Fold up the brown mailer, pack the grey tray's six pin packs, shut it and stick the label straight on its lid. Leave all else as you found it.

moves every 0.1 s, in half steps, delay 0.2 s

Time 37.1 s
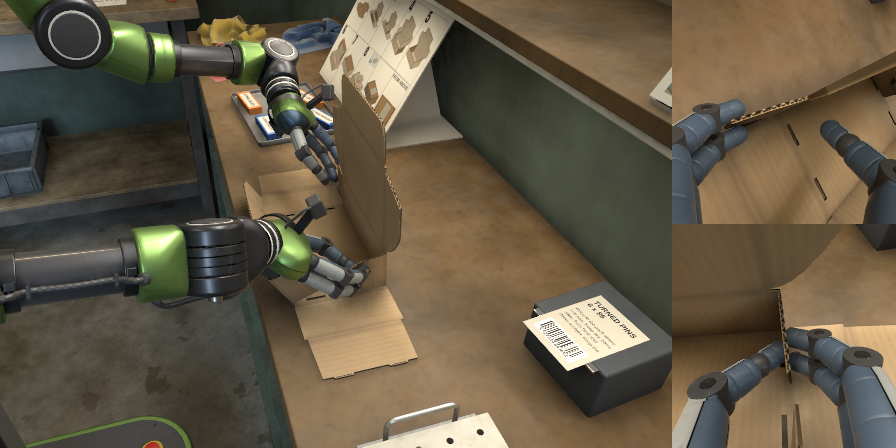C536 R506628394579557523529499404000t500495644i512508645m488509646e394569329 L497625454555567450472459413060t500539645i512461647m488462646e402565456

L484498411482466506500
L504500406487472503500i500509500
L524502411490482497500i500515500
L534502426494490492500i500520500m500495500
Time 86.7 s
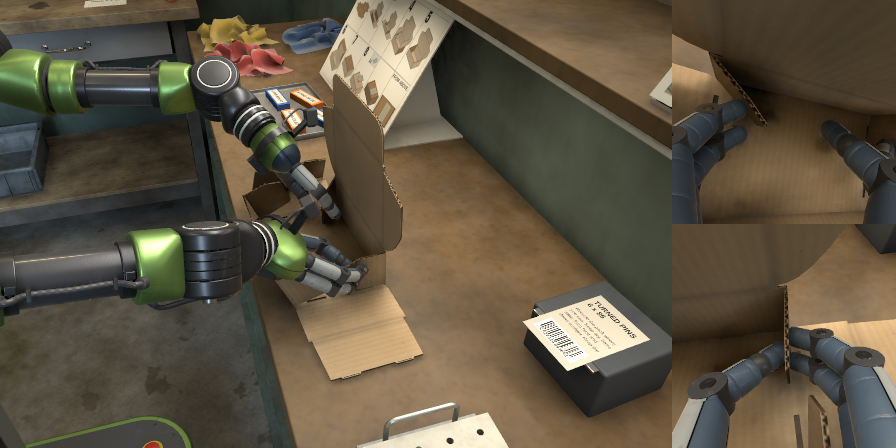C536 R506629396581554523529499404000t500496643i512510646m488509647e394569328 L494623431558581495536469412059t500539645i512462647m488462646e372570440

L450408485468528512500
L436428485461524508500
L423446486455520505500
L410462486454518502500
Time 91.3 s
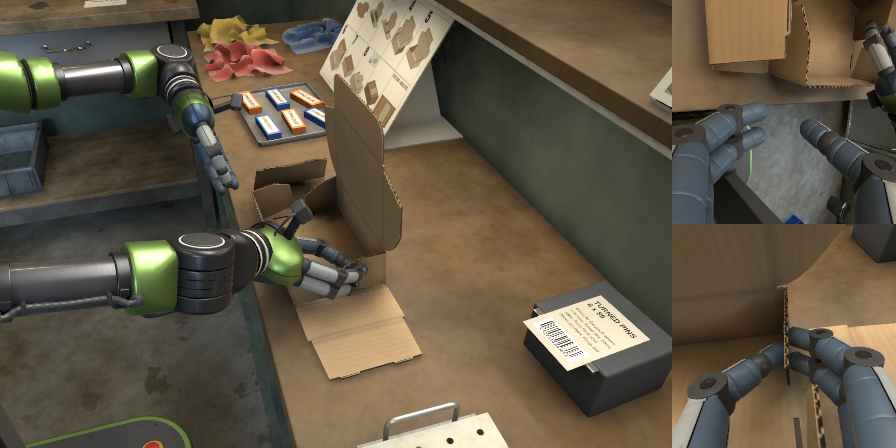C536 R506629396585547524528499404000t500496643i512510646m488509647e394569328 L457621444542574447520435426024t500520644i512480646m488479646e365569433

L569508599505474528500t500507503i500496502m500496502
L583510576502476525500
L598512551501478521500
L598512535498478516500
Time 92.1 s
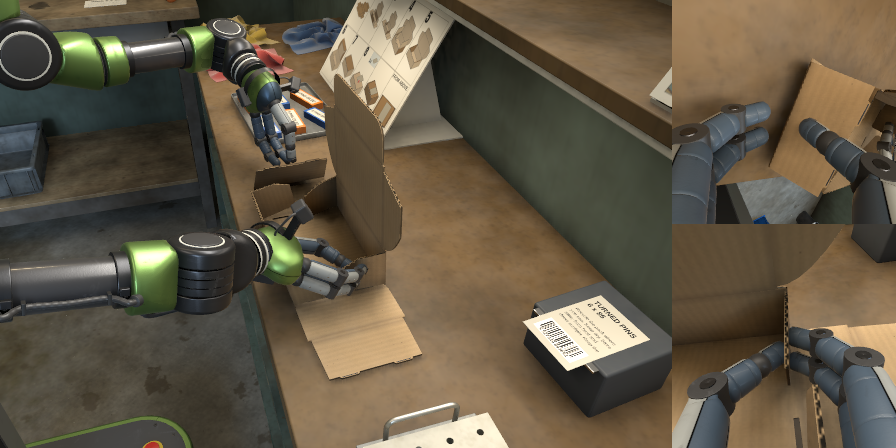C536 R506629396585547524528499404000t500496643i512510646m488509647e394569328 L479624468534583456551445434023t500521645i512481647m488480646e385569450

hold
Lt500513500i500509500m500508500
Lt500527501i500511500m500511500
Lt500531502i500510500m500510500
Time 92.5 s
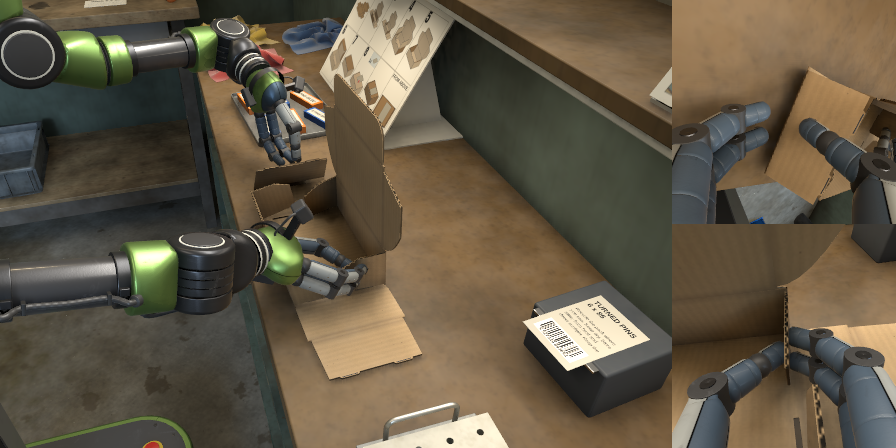C536 R506629396585547524528499404000t500496643i512510646m488509647e394569328 L480624468535583457552445435024t500522645i512481647m488480646e387569450

Lt500527500m500506500
Lt500523498
Lt500520497
Lt500516497
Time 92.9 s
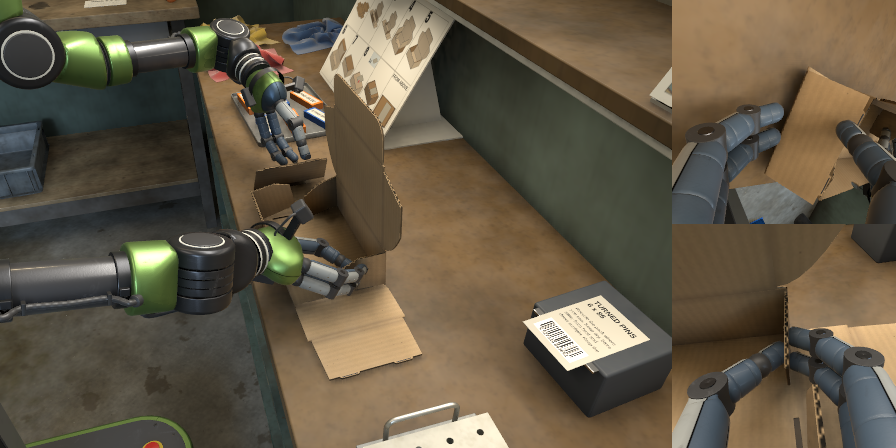C536 R506629396585547524528499404000t500496643i512510646m488509647e394569328 L480624468535583457552445435048t500556647i512491647m488491647e387569450

Lt500514497
Lt500512496
Lt500512496
Lt500511495
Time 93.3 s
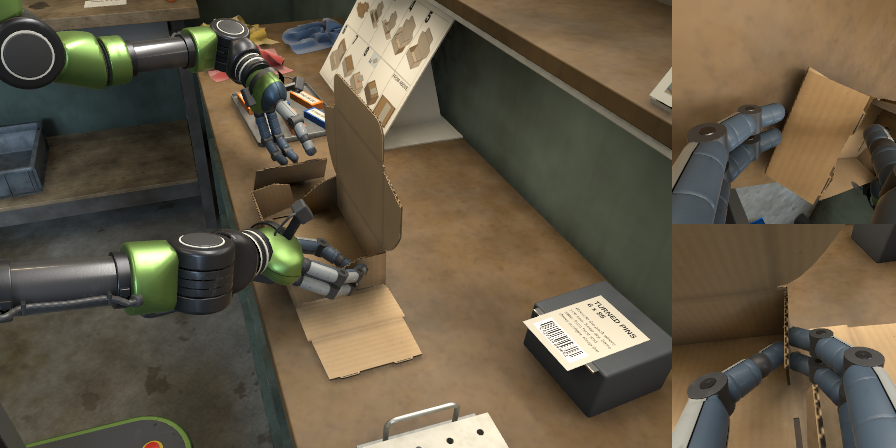C536 R506629396585547524528499404000t500496643i512510646m488509647e394569328 L480624468535583457552445435068t500577643i512492647m488492647e386569450

Lt500508496
hold
hold
Rt500521487i500479490m500480490 L507520483
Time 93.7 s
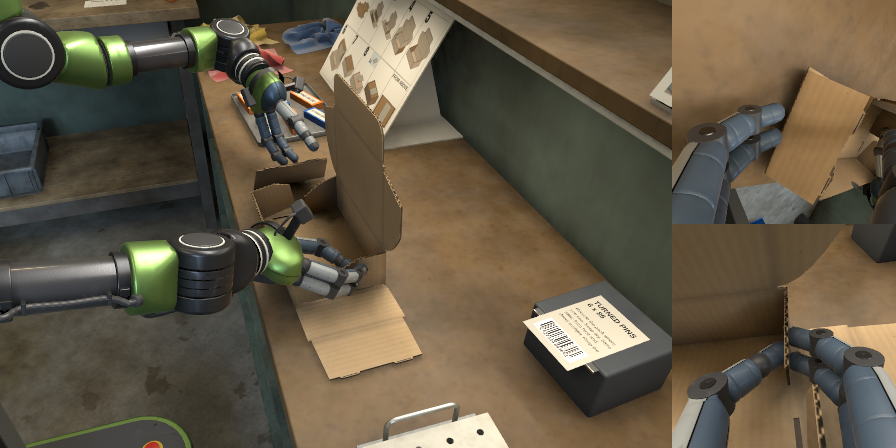C536 R506629396585547524528499404000t500496643i512510646m488509647e394569328 L480624468535583457552445435081t500590638i512492647m488492647e386569450

Rt500518490i500482492m500483492 L513540468501500502500
Rt500516492i500484493m500485493 L515554460
Rt500514493i500485494m500486494 L514552464503500503500
Rt500513494i500487495m500487495 L513536466
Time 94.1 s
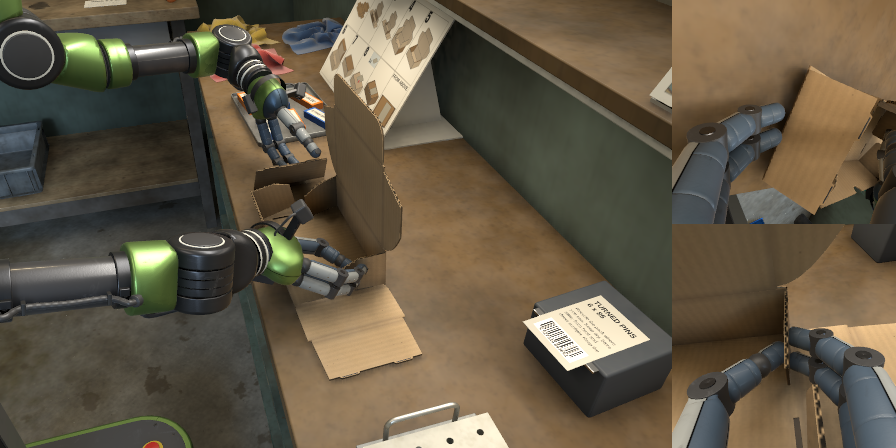C536 R506629396585547524528499404000t500495644i512510646m488509647e394569328 L481627465534584457552445434082t500591637i512492647m488492647e387569450

Rt500512494m500488495 L512516464502502499500
Rt500511495i500488495 L509494465502506494500
Rm500489495 L506478470503510490500
L503470474502514484500
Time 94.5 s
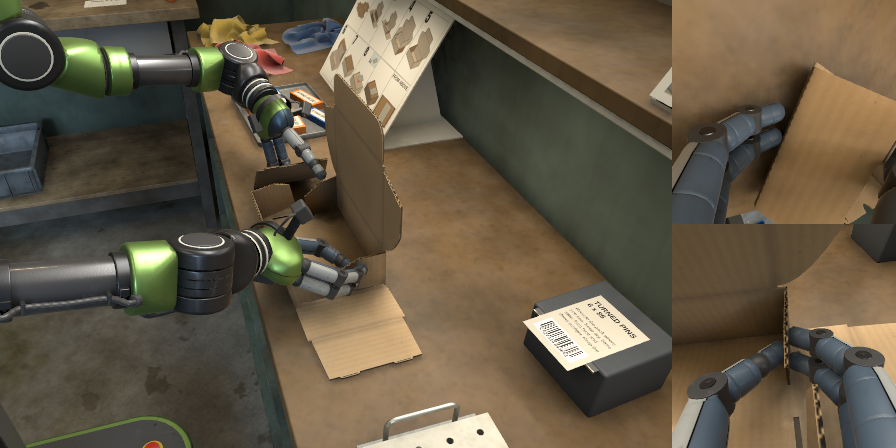C536 R505629396585547524528499404000t500495644i512510647m488509647e394569328 L483633460533584458552446433082t500591637i512492647m488492647e387569449

Ri500489496 L501466473503516480500
Rt500510496m500490496 L497470472504520478500m500501499
L496472470506522479500m500502499
R498510499502498494500 L494478469507524481500m500504499
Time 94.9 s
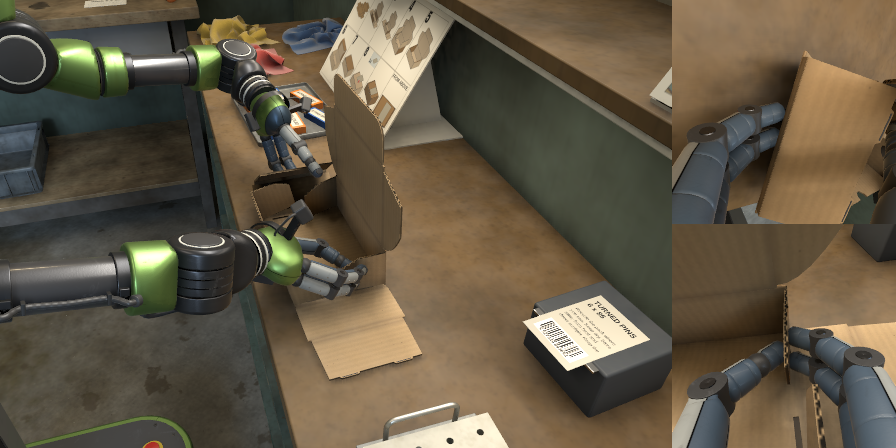C536 R505629396585547524528499404000t500495644i512510647m488509647e394569328 L483628456537582457542444429082t500591637i512492647m488491647e386569448

R500506500502498492500t500510495 L494482469509526482500m500505499
R500502500503500490500 L494490469509526484500
R502498501505500489500 L494494467509526488500m500505498
R502494501506500487500 L496496468506522491500m500504498
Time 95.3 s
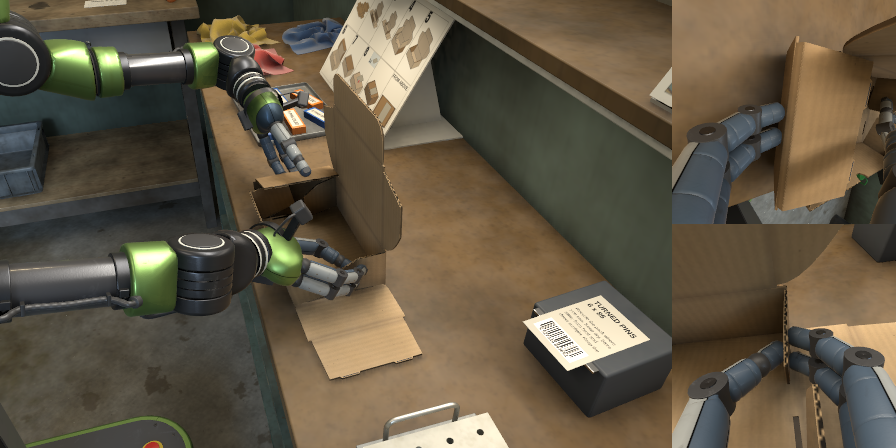C536 R505629396585547525529499404000t500494645i512510647m488509647e393569328 L483625451540580455527443422081t500591637i512492647m488492647e384569446

R502492501504500485500 L498498470506518493500m500502498
R502494501 L499498479m500500499
Lm500498500
Lm500496502
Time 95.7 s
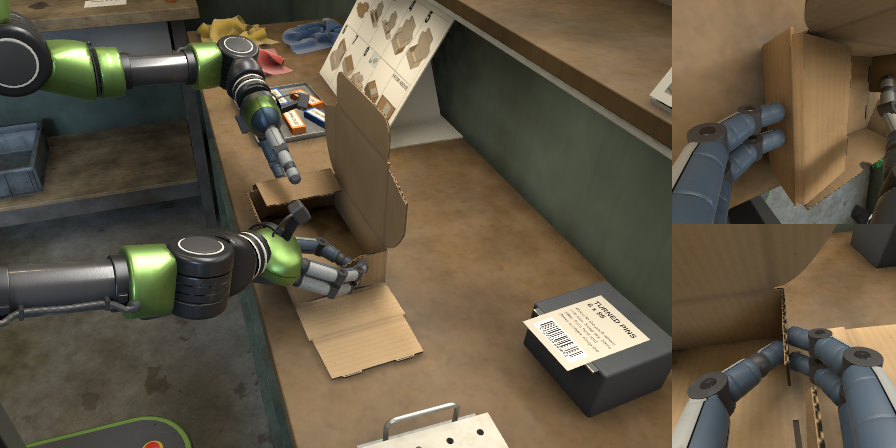C536 R506628396587543525528499404000t500494645i512510647m488509647e393569328 L482624446539580454514445417080t500591637i512492647m488494645e384569446

Li500501499
Li500502499
L499500498i500504498m500500501
Li500505498m500501500
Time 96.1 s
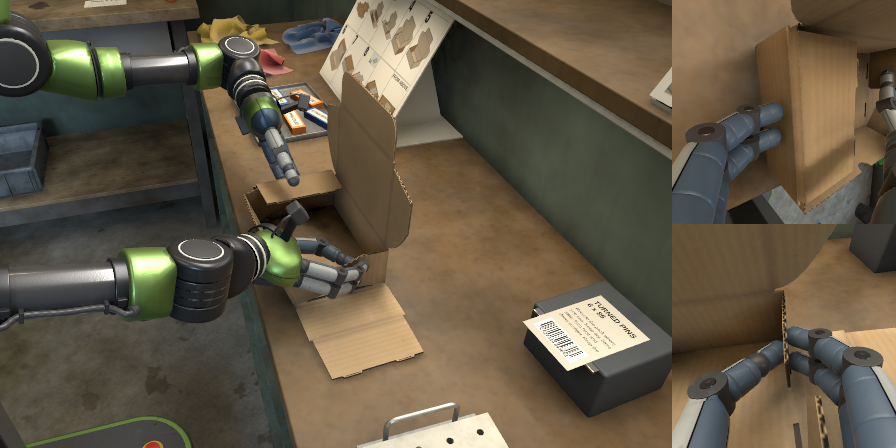C536 R506628396588541525528499404000t500494645i512510647m488509647e393569328 L482624446539580454513446417083t500591637i512491647m488491647e384569446

Lt500493504i500501499
Lt500494503i500499500
Lt500492504m500501499
Lt500489505i500502500
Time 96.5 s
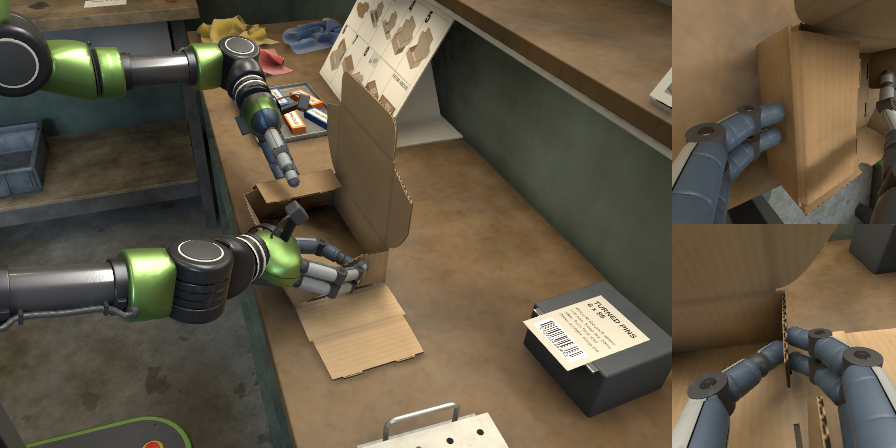C536 R506628396588540525528499404000t500494645i512510647m488509647e393569328 L482624445539580454513446417079t500587639i512491646m488491647e384569446

Lt500488505i500504500m500503498
Lt500489504m500504498
Lt500491503i500504500m500504499
Lt500492502i500504500
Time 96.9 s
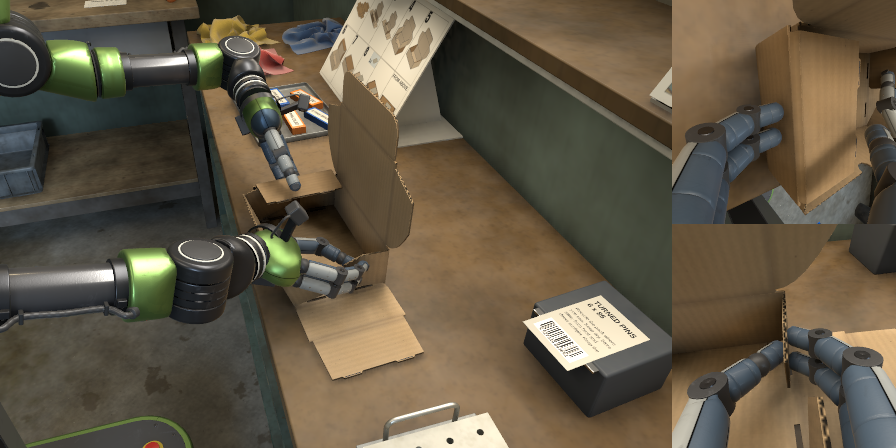C536 R506628396588540525528499404000t500494645i512510647m488509647e393569328 L482624445539580454513446417066t500575645i512491647m488492646e384569446

Lt500493501i500503499m500502501
Lt500494501m500500501
Lt500494501i500500499m500498502
Lt500494500i500498499m500496501
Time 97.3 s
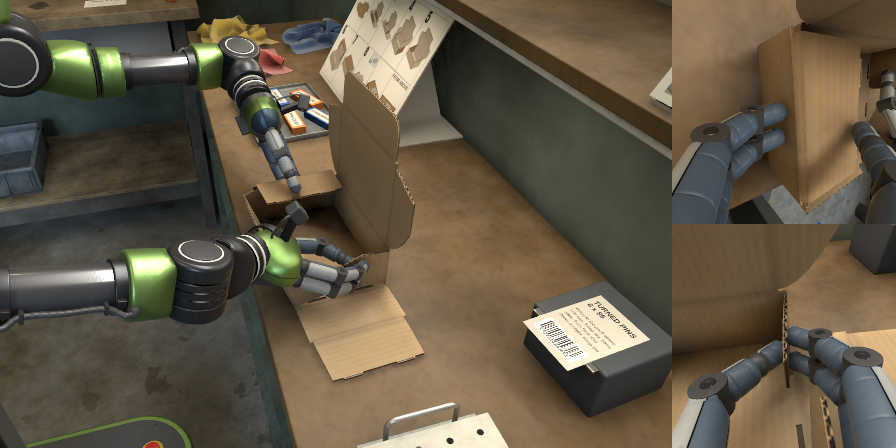C536 R506628396588540525528499404000t500494645i512510647m488509646e393569328 L482624445539580454513446417054t500565647i512493647m488494646e384569446

Lt500495500i500497499m500495500
Lt500495500i500497499
Lt500493500i500499500m500500499
Lt500492500i500501500
Lt500491501i500502501m500502500
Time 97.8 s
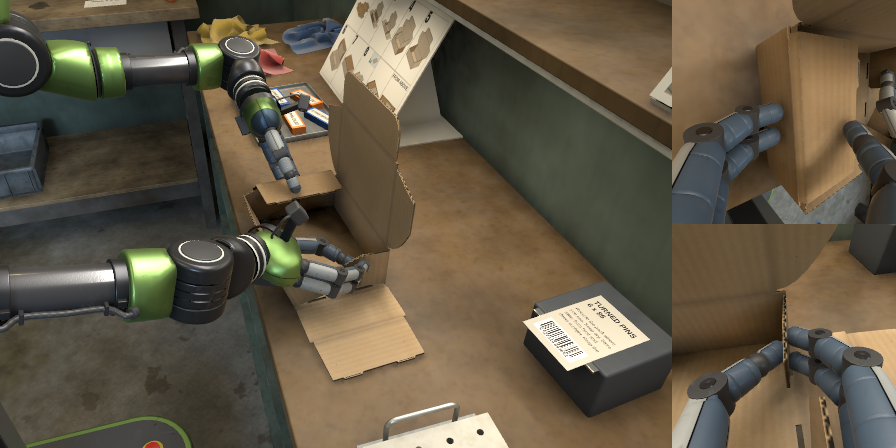C536 R506628396588540525528499404000t500494645i512510647m488509646e393569328 L482624445539580454513446417051t500558648i512490646m488490647e384569446

Lt500490500m500502500
L496500501t500489500i500503500
Li500504500
Lt500491500i500505499
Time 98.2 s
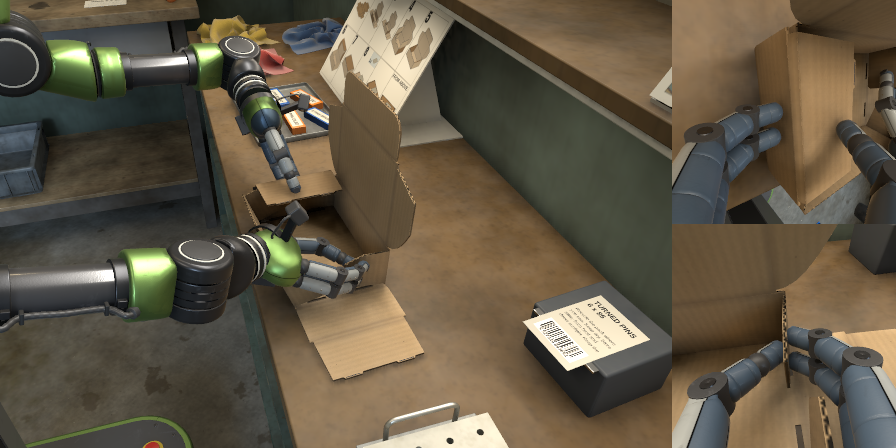C536 R506628396588540525528499404000t500494645i512510647m488509646e393569328 L482624445539579454513445417044t500552648i512490647m488491647e384569446

Lt500491500i500506498
Lt500492499
Rm500491497 Li500504498
hold
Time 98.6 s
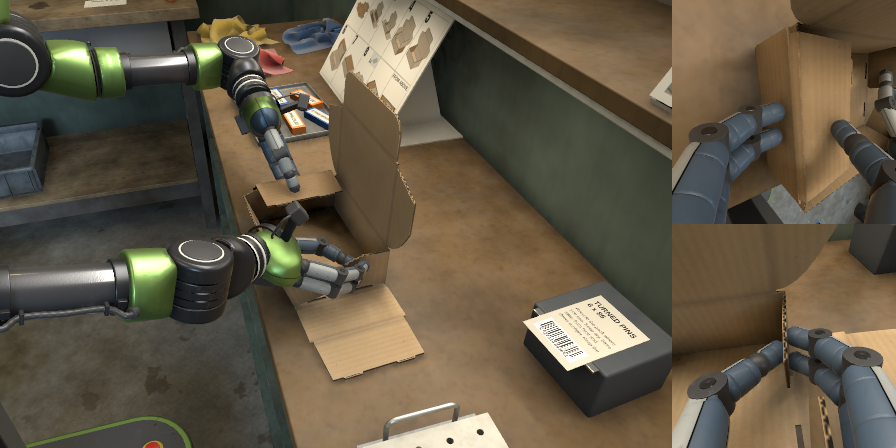C536 R506628396588540525528499404000t500494645i512510647m488509646e393569328 L482624445539579453513445417039t500548647i512492647m488492647e384569446

Rt500517491i500484492m500486494 L499502498507498504500i500499499
Rt500526483i500477487m500479489 L500504494519494507500
R498498501500500500500t500527481i500475486m500477488 L501504490530488510500i500499498
R498498501499500504500t500527482 L501506488538486512500i500500499
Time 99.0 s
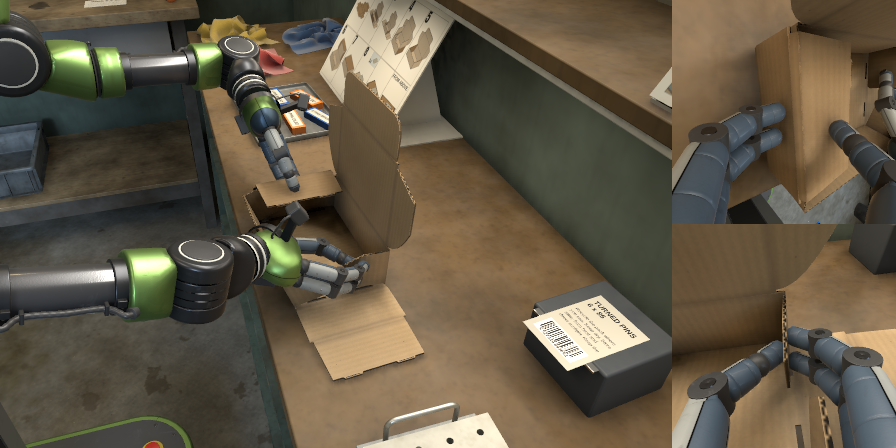C536 R506628396588540525528499404000t500494645i512510647m488509647e393569328 L482624445539580454513446417037t500546646i512492647m488492647e384569446

R498496501498500508500 L501506488541484515500i500500501
R498500499500500500500 L499500502494502498500
R500500500501500496500
hold
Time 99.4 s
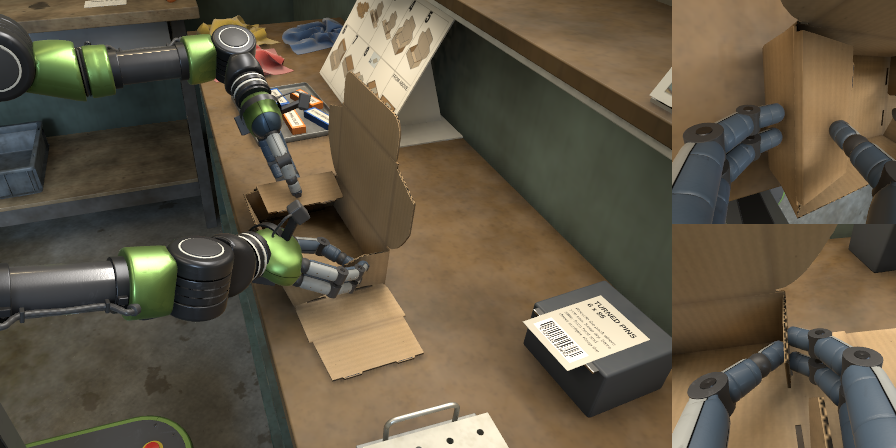C536 R506628396587542525528499404000t500495644i512509647m488509646e393569328 L482623444536588470521461410037t500546646i512491646m488492647e380570443

hold
Li500502499
hold
R498498499499498502500 L499502498510498503500i500503498m500501499
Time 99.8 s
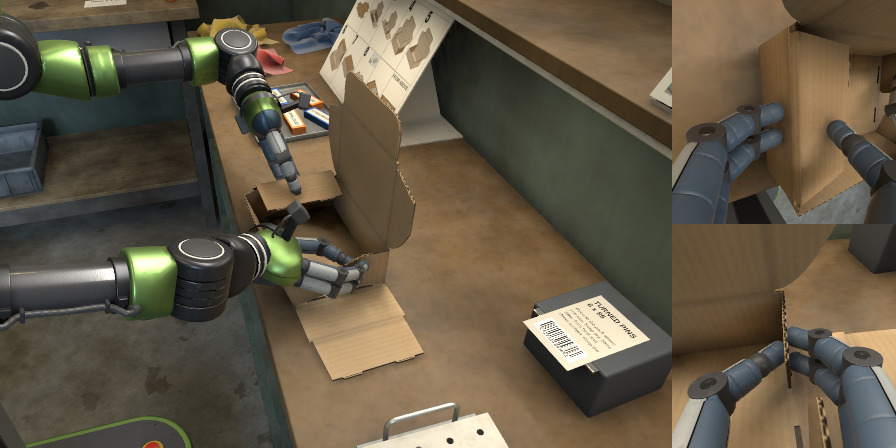C536 R506628396588541525528498404000t500495644i512509647m488509646e393569328 L482623445537584462518453413036t500544646i512491647m488492647e382570444

R499496502498498508500 L500504494525492507500i500504498
R499494502497498510500 L500506492536488512500m500502499
L501508490545486516500i500504500m500501500
R498498499 L503512490547484517500i500502501
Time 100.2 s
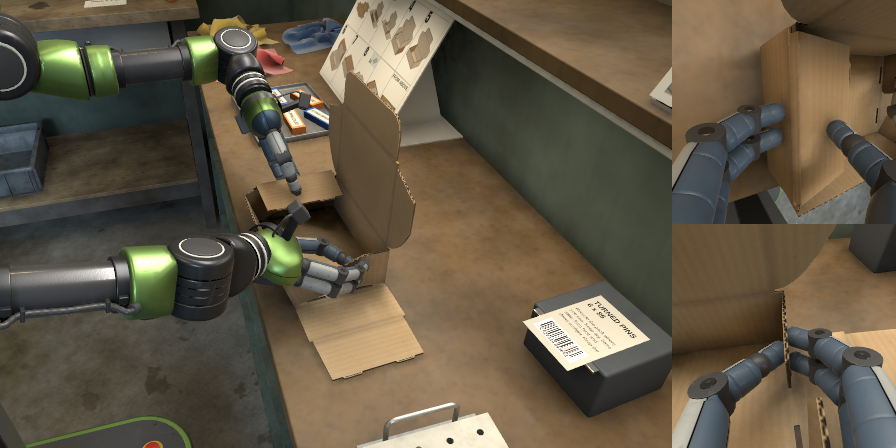C536 R506628396587542525528498404000t500495644i512509647m488509646e393569328 L482623445537586465519456412035t500545646i512492646m488492646e381570444

R498498499499500502500 L503518490547486517500i500500502m500499501
L502528492543486516500i500498501
L502542494540488515500i500497500
L501552496534490513500i500497499
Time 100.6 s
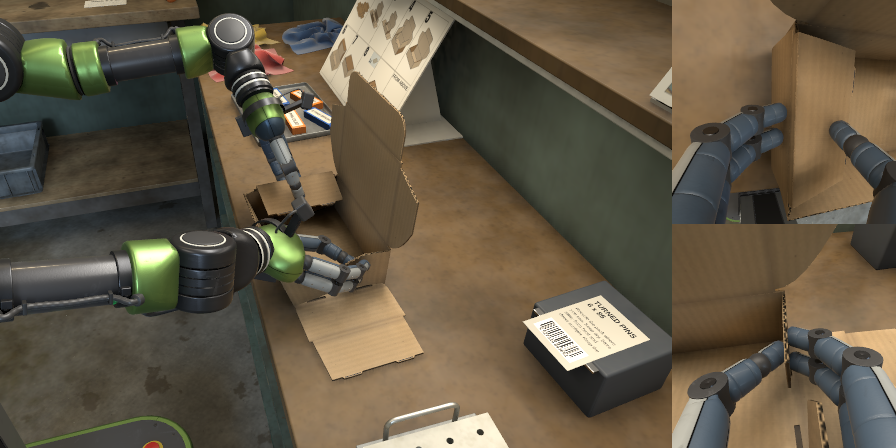C536 R506627396586545525528498404000t500495644i512509647m488509646e394569328 L483623443532594487528478407037t500547645i512493647m488492646e378570442

L498562499528494512500i500499497m500501499
L496562501i500502497m500503498
L495558505518496511500
hold
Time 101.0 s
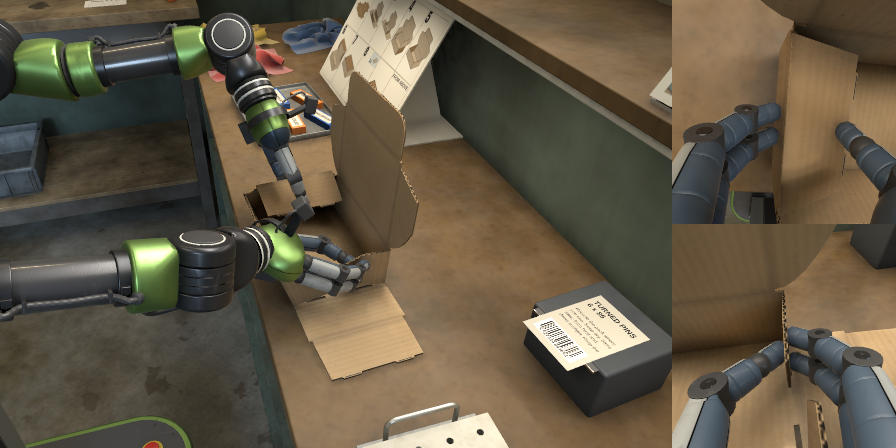C536 R506627396586546524528498404000t500495644i512509647m488509646e394569328 L484623442529596501533491406044t500551644i512489647m488489648e378570441

hold
hold
Rt500524485i500477488m500479490 L494534509504502507500i500502500m500503500
Rt500519489i500481490m500483492 L493514511489508501500t500494502
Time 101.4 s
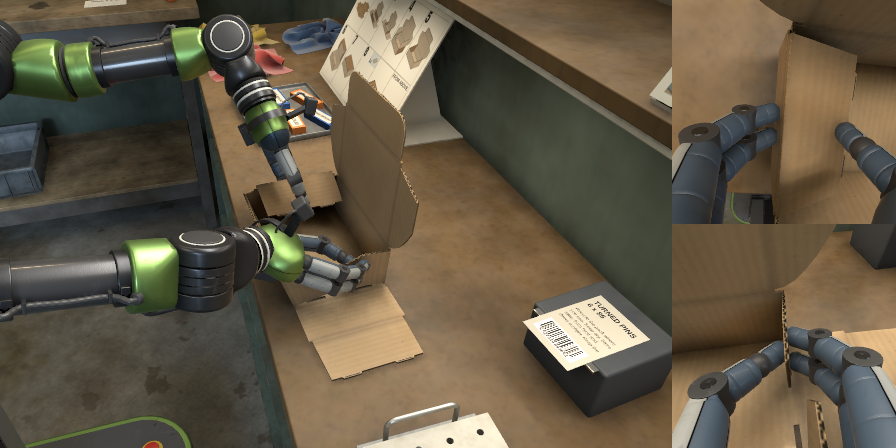C536 R506627396586546524528498404000t500495644i512509647m488509646e394569328 L484624442530595501533491406045t500550643i512489646m488489647e377570441

Rt500514493i500485493m500487495 L493504512478510498500
Rt500512495i500487495m500489496 L492496514469512492500i500502500
Rt500510495i500489495m500491496 L490492514464514488500i500502500
Rt500509496i500490496m500492497 L490490514460514485500
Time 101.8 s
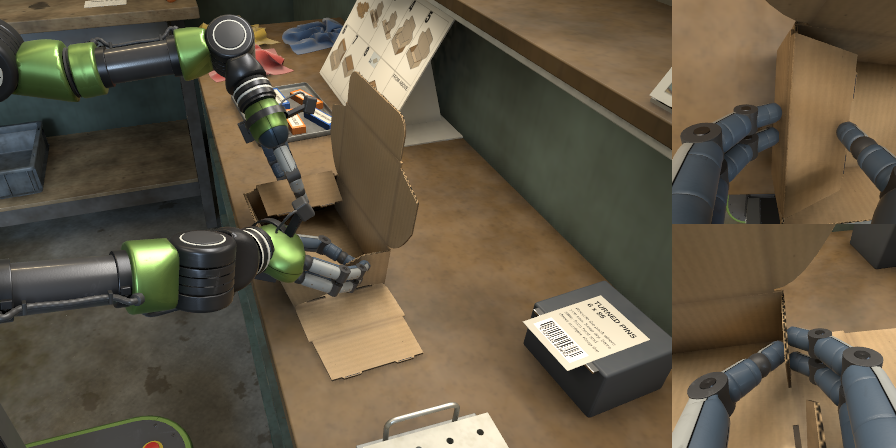C536 R506627396585546524528498404000t500495644i512509647m488509647e393569328 L483624443531595493530483406045t500552644i512490646m488490647e378570441

Rt500508496i500491496m500493497 L491492516459514485500
Rt500507497i500492496 L491494518457514484500i500502500
R498500499499500502500i500492497m500494498 L487496534454514486500t500497501
R498500499499500504500t500506498i500493497 L476498550454512488500t500497501i500502500
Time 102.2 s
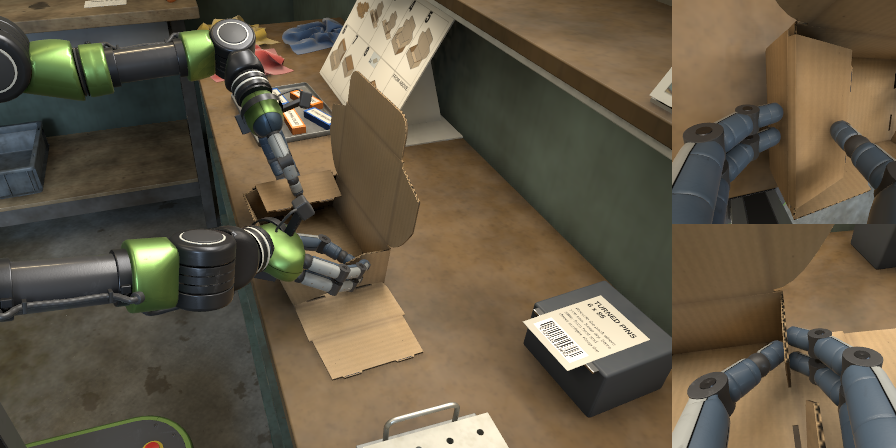C536 R506627397585546525528498404000t500494645i512509647m488509647e393569328 L482623445536589470521461410039t500546645i512491646m488491647e380570443

R498500499498500506500 L453496568463508492500t500497501i500502500
R498500499498500506500 L427494572474504497500t500497501i500502500
R499500498498500506500m500495498 L401496538485500500500t500497501
R499500498 L382498491494496500500t500498500i500500501
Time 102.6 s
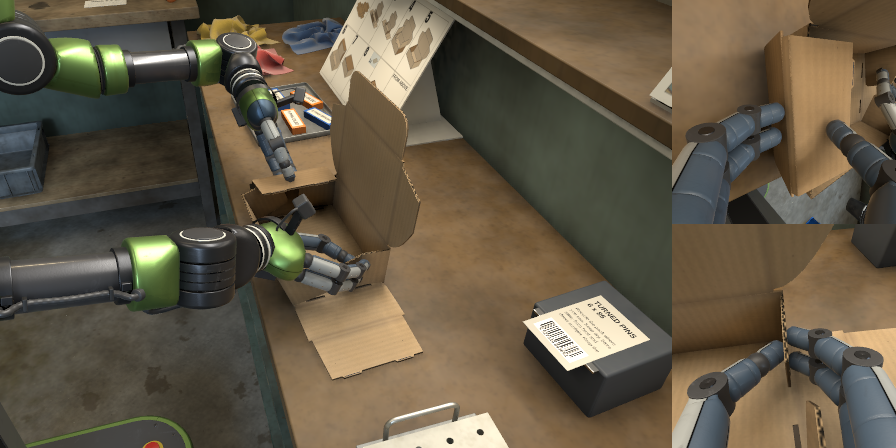C536 R506627397585547524528498404000t500494645i512509647m488509647e393569328 L479622451539576448512439421034t500543646i512492647m488491647e385569448

R498498499501500498500 L517500490502500501500i500499500
hold
hold
hold
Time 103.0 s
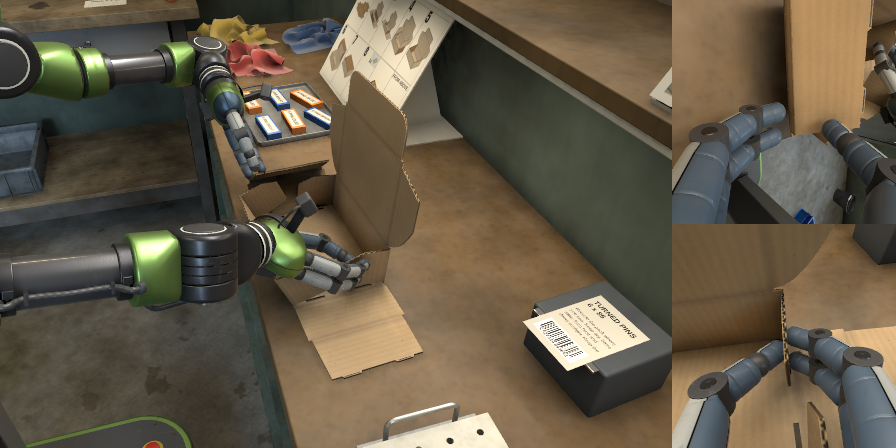C536 R506627397584549524529498404000t500494645i512509647m488510647e393569328 L466622454540572443513435425031t500540647i512492647m488491647e379570444

hold
R499502498499500502500 L470498488501498498500
R499502496499502504500i500494497 L438498475501496498500
L414500465499494498500
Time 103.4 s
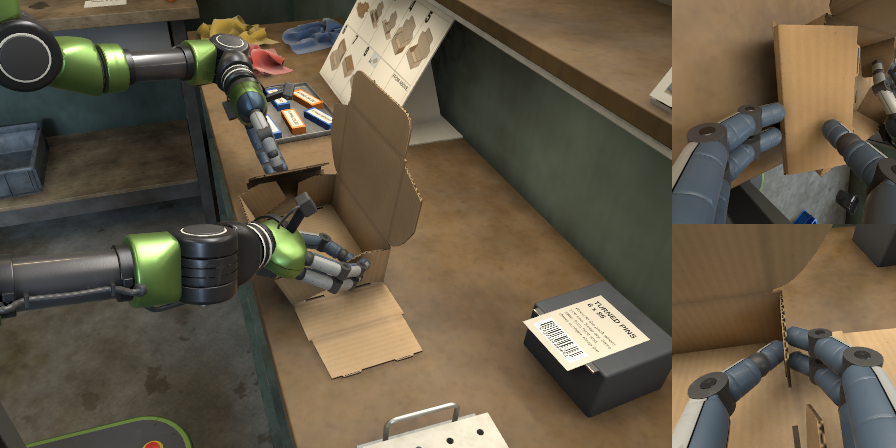C536 R506627397584548524529498404000t500494645i512509647m488510647e393569328 L475622455539573444512436424032t500540647i512492647m488491647e385569449

L407500461499494498500
L405500460497494497500
L408502457497494497500
L431512434
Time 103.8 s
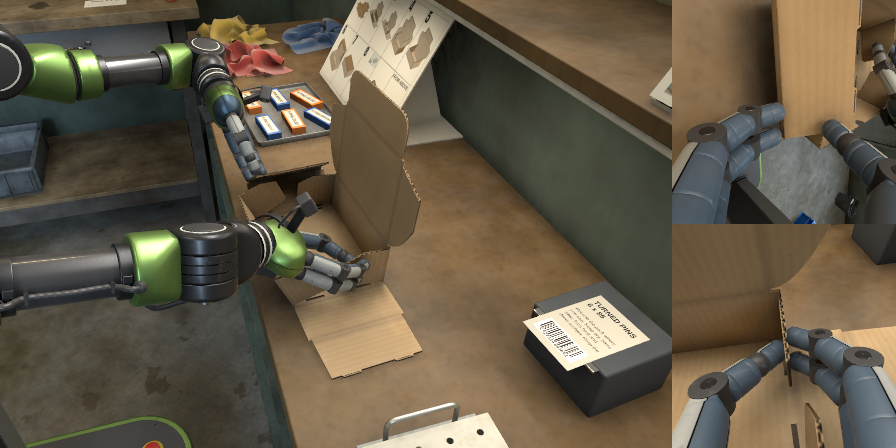C536 R506627396584550523528498404000t500494645i512509646m488510647e394569328 L464622451541572445513435425032t500540647i512492647m488491647e375570441

L461522407
L494528391500498500500
L520528394
L542518428
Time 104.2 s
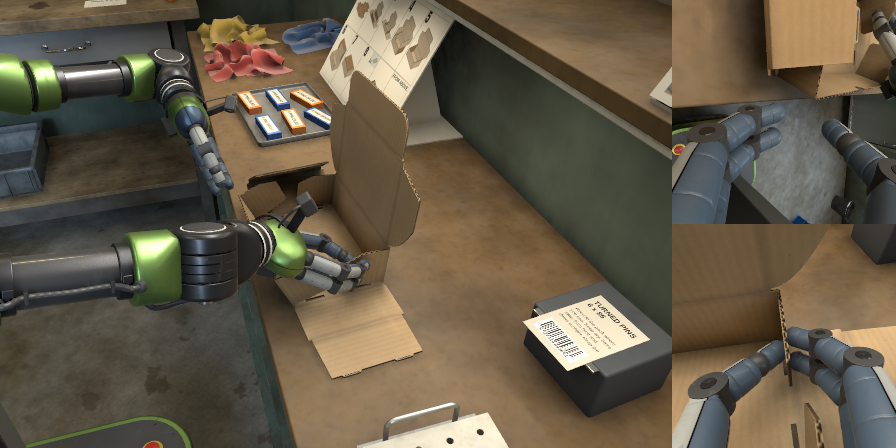C536 R506627396584550523528498404000t500494645i512509646m488510647e394569328 L453623442544571445514434426032t500540647i512492647m488491647e364569431

L557504465
R498502501503500495500 L557494495
R498504501505500491500 L548490507
R498504499506500487500 L533492509
